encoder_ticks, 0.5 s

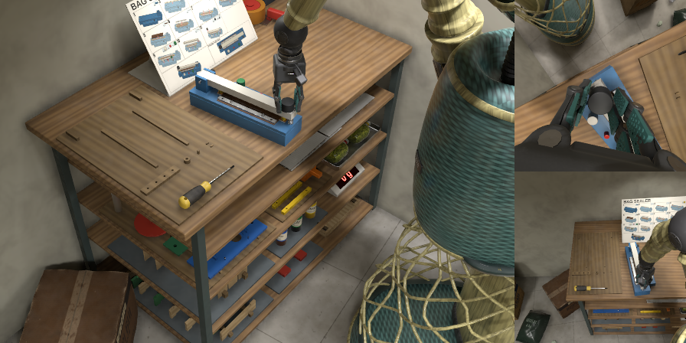R joints 158 -5 -16 137 25 -25 49, 493 -314 123, 0 0 -100, 100 10 0, 40. Torso joints 581. Base. Camera 601 1131 1276, -1 -71 -70, -100 1 0
3844,1993,1865,3607,2328,1765,2602,40,581,0,0,2048

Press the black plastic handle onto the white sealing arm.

3874,1975,1856,3601,2320,1723,2608,40,581,0,0,2048
